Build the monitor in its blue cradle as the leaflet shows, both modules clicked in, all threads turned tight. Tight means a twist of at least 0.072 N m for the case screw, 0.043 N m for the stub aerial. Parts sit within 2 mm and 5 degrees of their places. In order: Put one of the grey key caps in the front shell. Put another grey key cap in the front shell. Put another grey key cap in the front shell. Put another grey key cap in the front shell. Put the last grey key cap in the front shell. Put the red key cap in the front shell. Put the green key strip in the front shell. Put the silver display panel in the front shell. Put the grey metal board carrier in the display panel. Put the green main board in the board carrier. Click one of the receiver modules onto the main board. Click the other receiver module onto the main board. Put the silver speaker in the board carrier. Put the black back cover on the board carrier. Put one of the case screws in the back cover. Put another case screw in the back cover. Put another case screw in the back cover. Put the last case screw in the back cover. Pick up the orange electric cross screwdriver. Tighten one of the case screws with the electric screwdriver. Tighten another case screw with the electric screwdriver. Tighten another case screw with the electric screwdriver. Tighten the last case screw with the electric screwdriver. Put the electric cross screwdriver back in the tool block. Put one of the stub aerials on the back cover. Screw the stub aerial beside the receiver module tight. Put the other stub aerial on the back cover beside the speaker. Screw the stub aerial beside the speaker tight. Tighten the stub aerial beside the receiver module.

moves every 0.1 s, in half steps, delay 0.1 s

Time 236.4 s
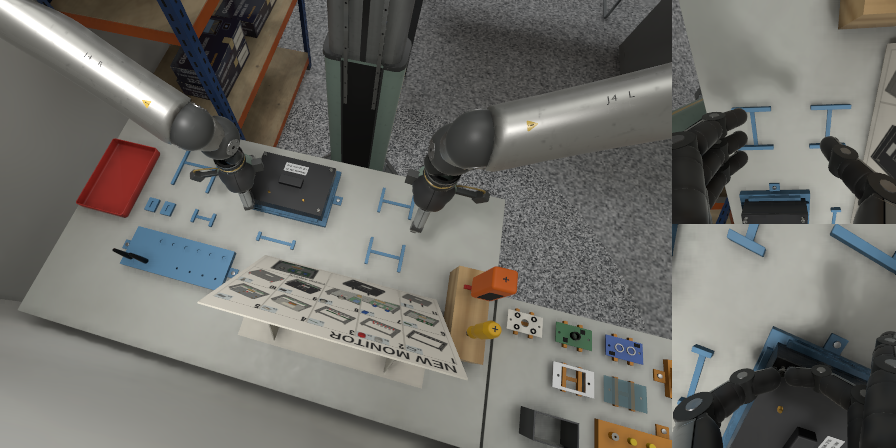C570 R440683340497600501477498597003t500488629i523590639m500508631r477589639e387564355 L541664319500600500463500407069t500544645i523457647m500457647r477457647e601552304

hold
Rt500498500i500499501m500502500
Rt500498500i500498502m500502500
Rt500497500i500498501m500503500
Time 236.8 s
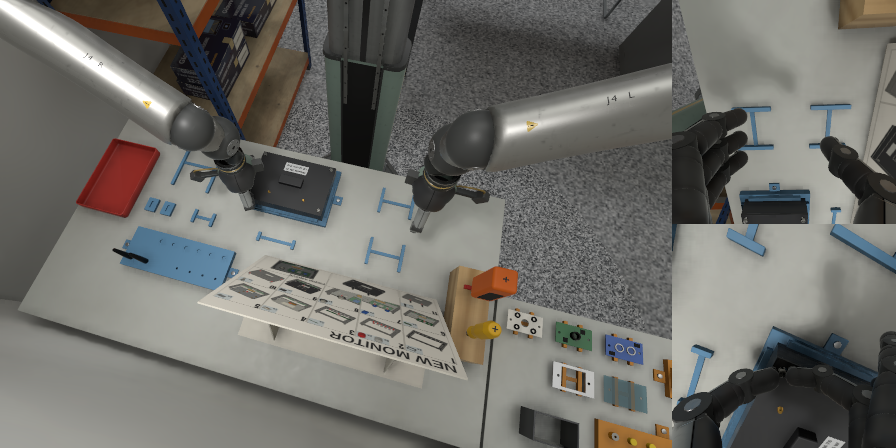C570 R440684340497600501477498597006t500486629i523590639m500510631r477589639e387564355 L541664319500600500463500407069t500544645i523457647m500457647r477457647e601552304

Rt500498500i500506495m500504500r500506496
Rt500499500i500510493m500503500r500510493
Ri500510493r500510493
R498492502r500507494
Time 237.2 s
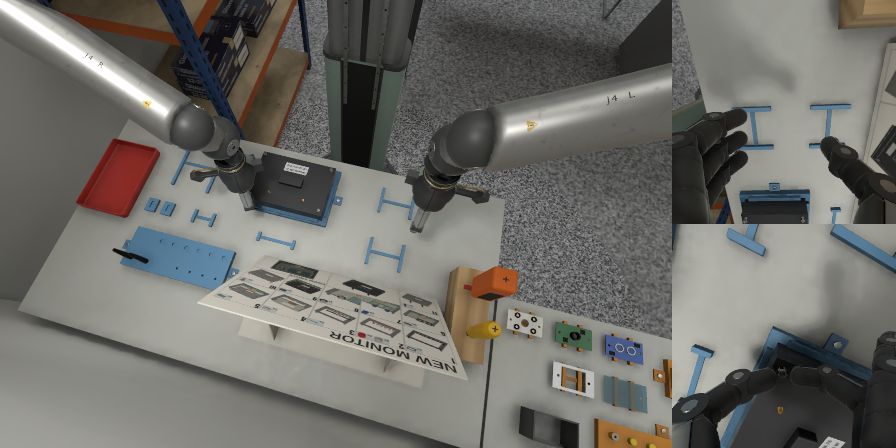C570 R440684340497600501477498597011t500485629i523595636m500513631r477599632e387564355 L541664319500600500463500407069t500544645i523457647m500457647r477457647e601552304

R498482502i500508493r500504497
R500480502i500507494
R500488502i500504497r500502499
Ri500504496
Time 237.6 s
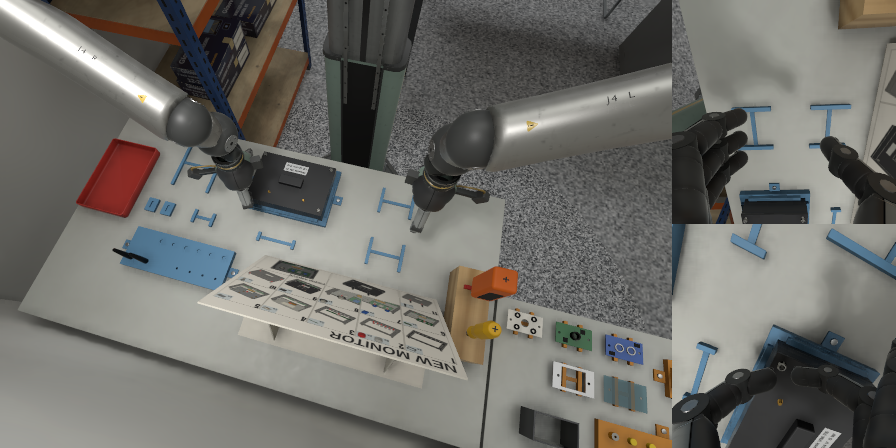C570 R440681340497600501477498597011t500485629i523600631m500514631r477603629e386562355 L541664319500600500463500407069t500544645i523457647m500457647r477457647e601552304

hold
Rr500501499
R500496502r500502498
R500488502
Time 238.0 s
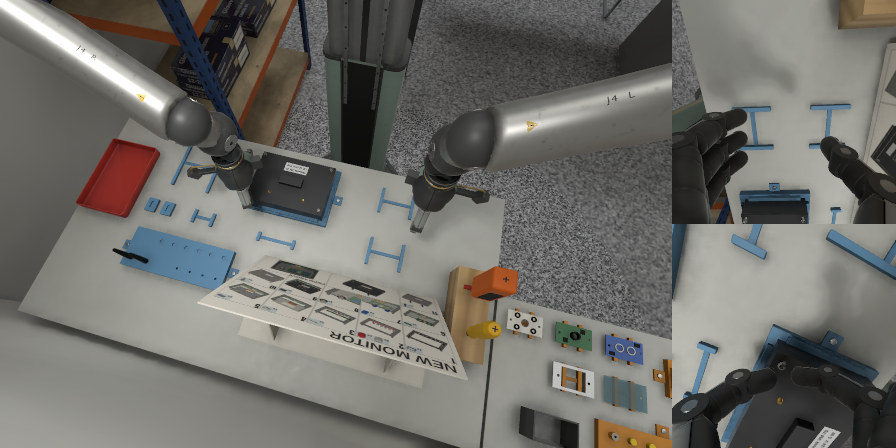C570 R440680340497600501477498597011t500485629i523602629m500514631r477601631e386562355 L541664319500600500463500407069t500544645i523457647m500457647r477457647e601552304

R500474502
R500460502
R498464502
R498480502
